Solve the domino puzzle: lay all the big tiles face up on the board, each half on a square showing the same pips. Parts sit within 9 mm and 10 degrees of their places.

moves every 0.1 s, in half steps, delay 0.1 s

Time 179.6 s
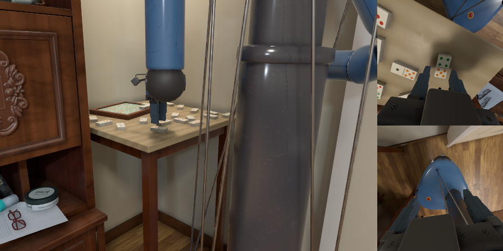C515 R584571471500600500577500436094e603500394 L472569503499600501456500410041e484523426

L500514498
L500508500500500498500
hold
L500500500500500500500
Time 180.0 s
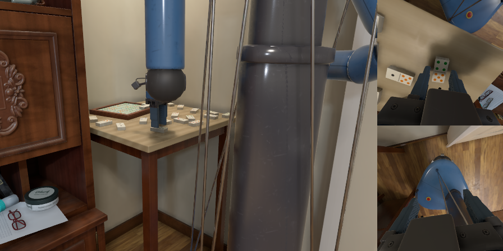C515 R584571471500600500577500436094e603500394 L472572502500600500455500411041e484523424

hold
hold
L500508500
L502514500500500500495
L502512500
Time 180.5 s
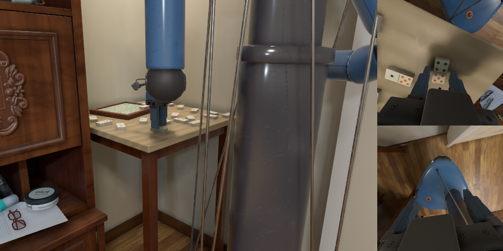C515 R584571471500600500577500436094e603500394 L472573502500600500455500411041e484523424

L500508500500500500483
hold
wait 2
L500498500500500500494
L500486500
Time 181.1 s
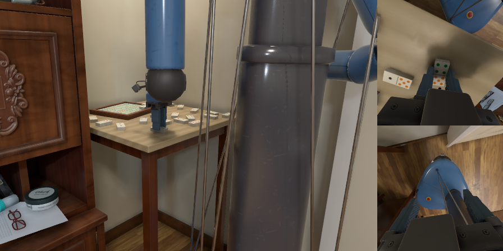C515 R584571471500600500577500436094e603500394 L472574502500600500455500411028e484523424

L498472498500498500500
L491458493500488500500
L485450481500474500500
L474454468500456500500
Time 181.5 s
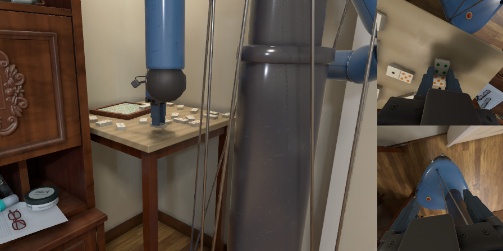C515 R584571471500600500577500436094e603500394 L471569502500600500458500409028e484523424

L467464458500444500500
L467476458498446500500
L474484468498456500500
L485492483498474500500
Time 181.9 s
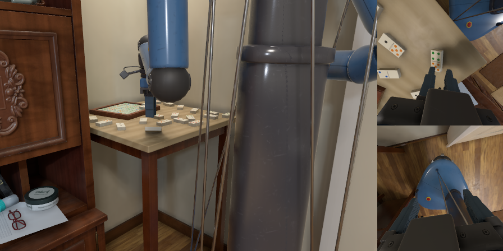C515 R584571471500600500577500436094e603500394 L465560494500600500495500400022e487522419

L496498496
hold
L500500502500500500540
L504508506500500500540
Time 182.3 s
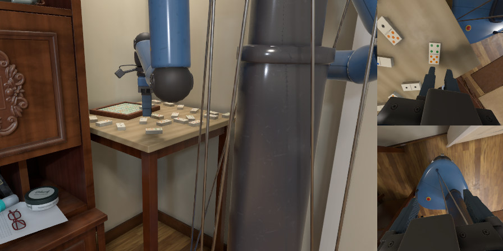C515 R584571471500600500577500436094e603500394 L463559491500600500506500400022e488522419

L511516513500500500540
L520524525500500502540
L526528532500500500540
L524524532500500500540
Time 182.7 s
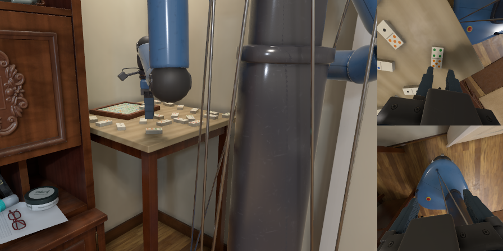C515 R584571471500600500577500436094e603500394 L466563495500600500507500400036e486522420

L520518525502500500529
L511510513
L504504506
hold
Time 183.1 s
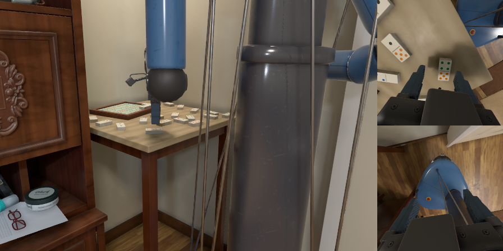C515 R584571471500600500577500436094e603500394 L470567500500600500507500400063e485522422

hold
hold
hold
hold
L493516486498490500461
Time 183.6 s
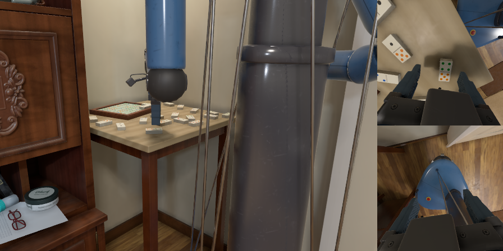C515 R584571471500600500577500436094e603500394 L470567500500600500507500400080e485522423

L488530477498482500500
L491522481500486500500
L495506490
L500500498500498500500
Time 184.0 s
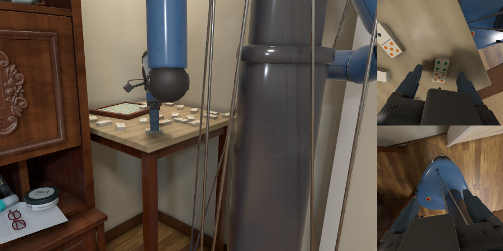C515 R584571471500600500577500436094e603500394 L468571497500600500516500401067e486522420

L500500500
L500500500
hold
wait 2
L500508500
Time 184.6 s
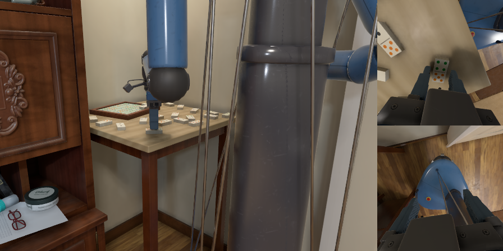C515 R584571471500600500577500436094e603500394 L468572497500600500516500401041e486522419

L500514500500500500495
L500512500
L500508500500500500484
L500504500
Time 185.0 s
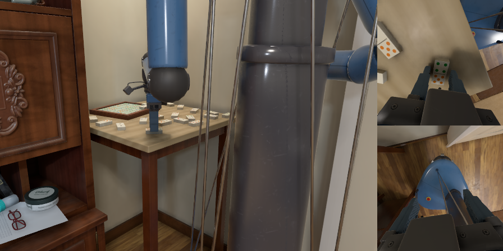C515 R584571471500600500577500436094e603500394 L468574497500600500516500401041e486522419

hold
L500500500500500500494
L500498500
L500486500
L498470502500498500500
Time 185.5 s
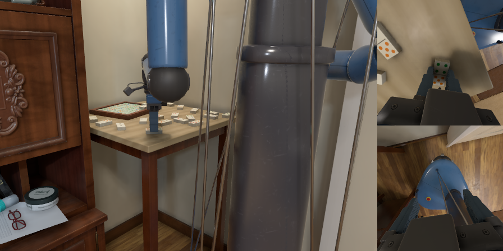C515 R584571471500600500577500436094e603500394 L468574496500600500516500401028e486522419

L486456507500486500500
L475446512500472500500
L463444517500462500500
L459452519500460500500
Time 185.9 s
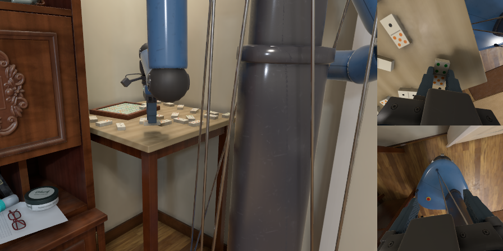C515 R584571471500600500577500436094e603500394 L465565498500600500527500404028e486522422

L473470514500472500500
L488488505498488500500
hold
hold
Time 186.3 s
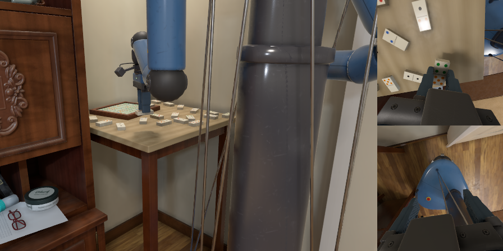C515 R584571471500600500577500436094e603500394 L459558501500600500547500411028e484523429

hold
hold
B500500499
B500500492
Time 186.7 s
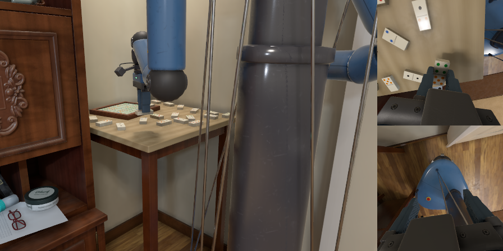C515 R584571471500600500577500436094e603500394 L459558501500600499547499411028e484523429

B500500479
B500500465
B500500452
B500500442
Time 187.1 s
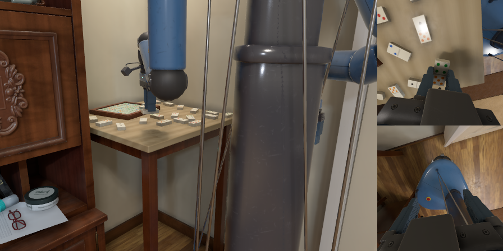C515 R588571467500600500571500430094e601500391 L465558507500600499539499408028e485523432

B500500434
B500500431
B500500430
B500500432
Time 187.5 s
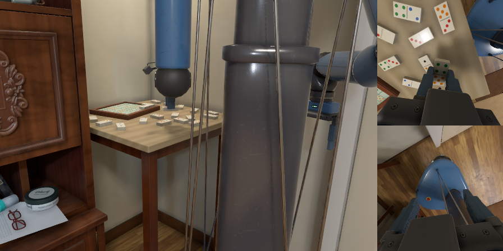C515 R595571456500600500556500417094e593500379 L484558520500600499520499402028e487523443

B500500437
B500500446
L500498500502500500500 B500500458
B500500471
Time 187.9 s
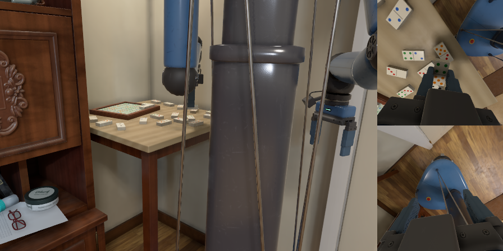C515 R600571445500600500539500408094e583500369 L502558528500600500501500400028e492523452

B500500485
hold
hold
hold
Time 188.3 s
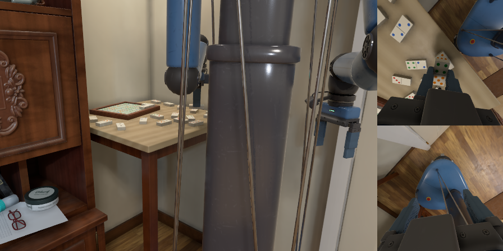C515 R601571443500600500536500407094e580500367 L506558530500600500497500400028e493523454

L500500500
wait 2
R500502500 L500500500
R500508500e500510500 L500508500e500510500
R500518500e500520500 L500520500e500520500
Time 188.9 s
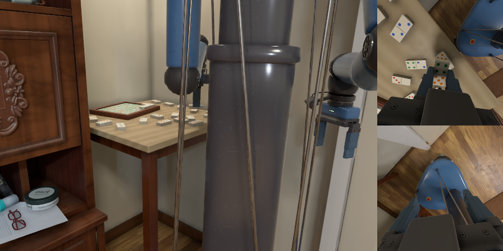C515 R601572443500600500536500407094e580500367 L506558530500600500498500400028e493523454

R500520500e500522500 L500520500e500522500
R500510500e500512500 L500510500e500512500
R500502500
hold
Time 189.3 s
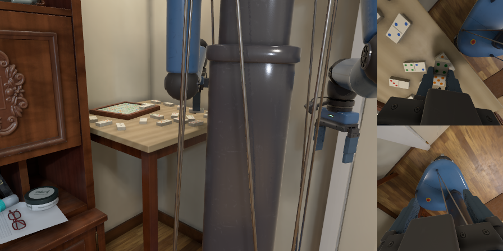C515 R601575443500600500536500407094e580504367 L506562530500600500498500400028e493527454

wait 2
L489500511500488500500
L474500526500472500500
L457500543500452500500
L442500558500434500500
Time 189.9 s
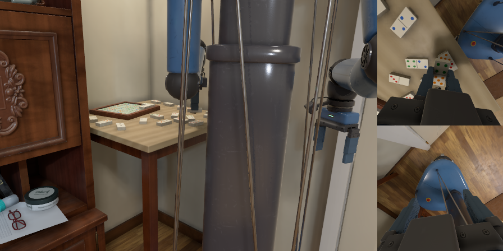C515 R601575443500600500536500407094e580504367 L504562532500600500508500400028e494527457

L427500571500420502500
L419500580500412502500
L417500584500408500500
L415500584500408500500
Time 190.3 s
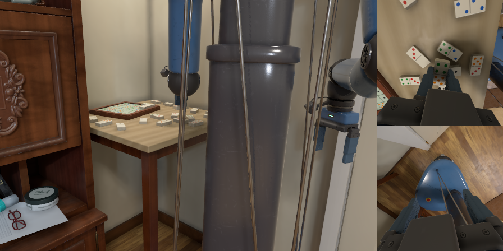C515 R601575443500600500536500407094e580504367 L488562547500600500562500421028e494526471

L415500582500408502500
L415498582500408502500
L417498584502408502500
L415500584502406502500
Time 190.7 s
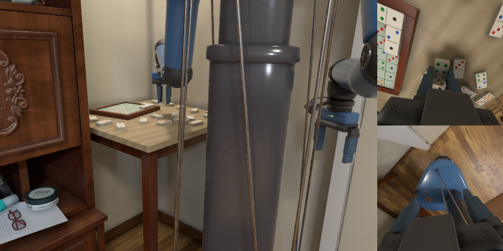C515 R601575443500600500536500407094e580504367 L470562566500600499598499481028e487522490

L415500584500406502500
L417498584500408500500
L421500579502412500500
L425504575502416502500
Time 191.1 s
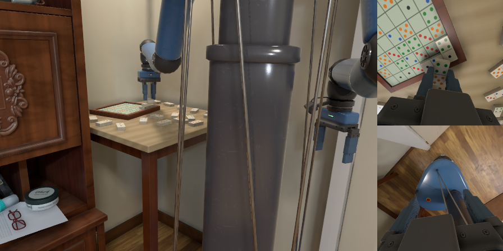C515 R601575443500600500536500407094e580504367 L451562584501600499587500550028e477511510

L440508562502432502500
L457510545502452502500
L478508526502472502500
L493502511
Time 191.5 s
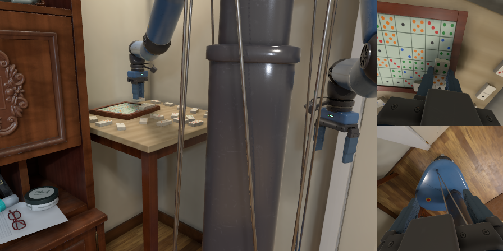C515 R601575443500600500536500407094e580504367 L437564597500600500550500587028e468496524

L500500502500498500500
L500500500
hold
hold
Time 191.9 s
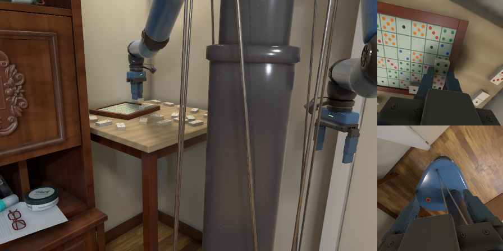C515 R601575443500600500536500407094e580504367 L436565599500600500546500589028e467493526

L502504500
L502510500
L502516500
L502520500
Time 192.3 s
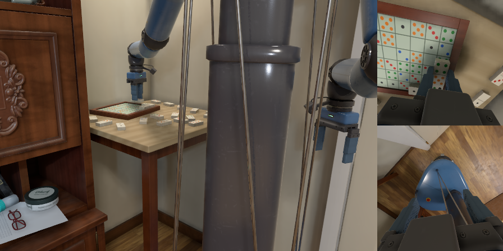C515 R601575443500600500536500407094e580504367 L436566599500600500546500589028e467493526

L502518500
L502512500
L504506502
L504502504500498500510
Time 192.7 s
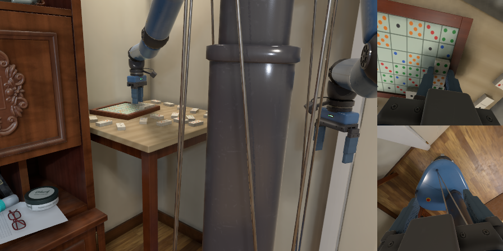C515 R601575443500600500536500407094e580504367 L436570599500600500546500589028e467492527

L504500502500498500506
L502500500
hold
L500498500
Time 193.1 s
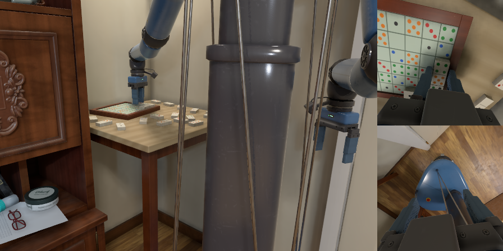C515 R601575443500600500536500407094e580504367 L437570599500600500545500589038e467492528

L500490500
L502482498500502500500
L511480489500506500500
L527484478500510500507
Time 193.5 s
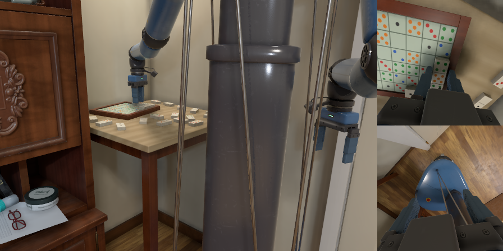C515 R601575443500600500536500407094e580504367 L437568599500600500545500589034e467493527

L546490463500518500500
L563494450500526500500
L576498437500530500500
L585500428500534500500
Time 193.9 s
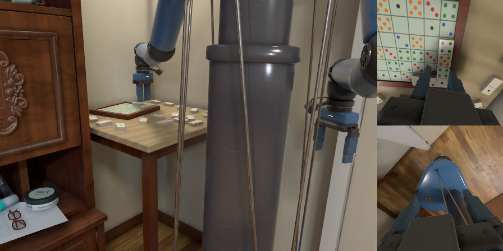C515 R601575443500600500536500407094e580504367 L447566591500600500557500582041e474506516

L589500426500536500500
L589500426498536498500
L589502426498536498500
L589502428500536500500
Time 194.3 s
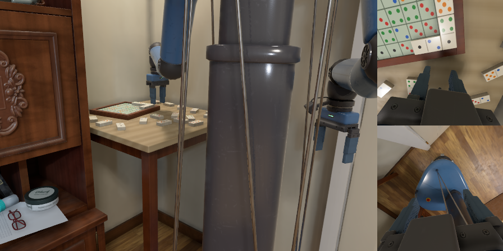C515 R601575443500600500536500407094e580504367 L466565576500600500577500564041e485518499

L589502428500536500500
L587502426498536498500
L585504428498534498500
L580508435498532500500
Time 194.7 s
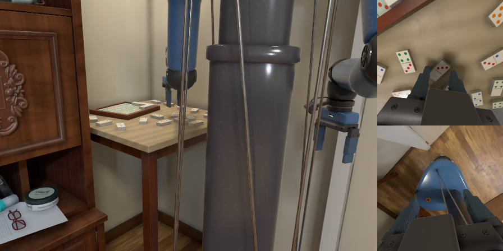C515 R601575443500600500536500407094e580504367 L485565559500600501591500541041e493525481

L565516448500526500500
L548520463500520498500
L527522478
L511520491498504500500
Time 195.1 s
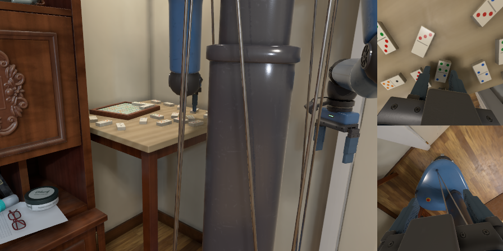C515 R601575443500600500536500407094e580504367 L500568548500600500598500522041e495527469

L504514500
L500506500
L500502500
hold
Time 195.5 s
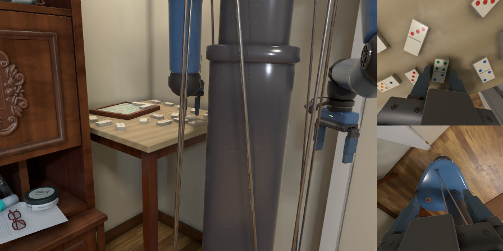C515 R601575443500600500536500407094e580504367 L501571546500600500598500520041e495527468

hold
L500508500
L500514500500500500495
L500512500
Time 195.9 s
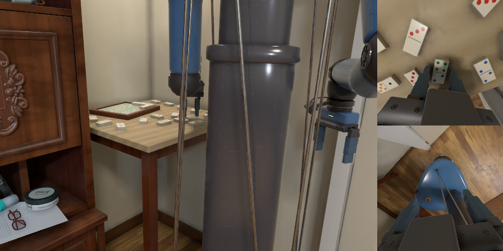C515 R601575443500600500536500407094e580504367 L501573546500600500598500520041e495527468

L500508500502500500483
hold
hold
hold
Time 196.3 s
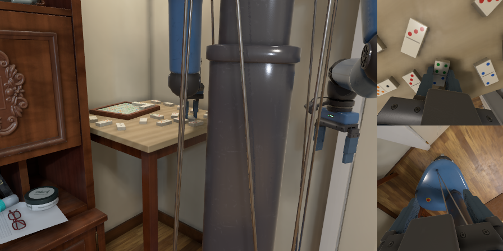C515 R601575443500600500536500407094e580504367 L501574546500600500598500520028e495527467

L500498500
L500486500500500498494
L498470500
L489456509498496500500
L475450520498492502500
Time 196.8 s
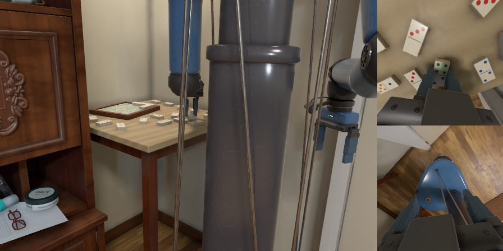C515 R601575443500600500536500407094e580504367 L501571546501600500598499520028e495527468

L456456533500486500500
L443468544500480500500
L429476553500476500500
L420478559500474500500
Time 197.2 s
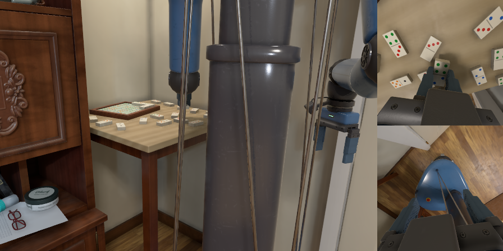C515 R601575443500600500536500407094e580504367 L492562553501600500595499531028e494526477

L418474562500474502500
L418470562500474502500
L418466562500474502500
L418462562500474500500
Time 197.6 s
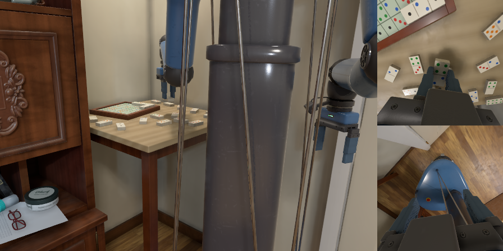C515 R601575443500600500536500407094e580504367 L474556567500600500587500549028e488521492

L418456562502472500500
L418450562502472502500
L418442562500474502500
L418432564500474500500
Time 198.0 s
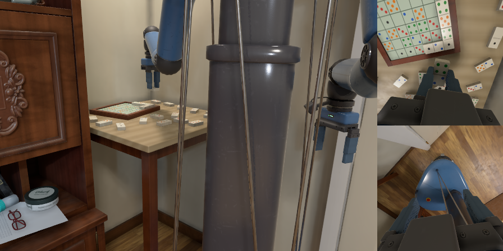C515 R601575443500600500536500407094e580504367 L456547581500600500575500566028e479512508

L418422562502472500500
L420414561502472502500
L422412559500474502500
L427416555500476500500
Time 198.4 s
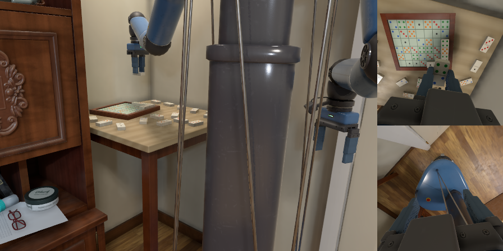C515 R601575443500600500536500407094e580504367 L437530595500600500559500580028e467495524

L441432544502482500500
L456448531502486502500
L475470518500492502500
L493488509
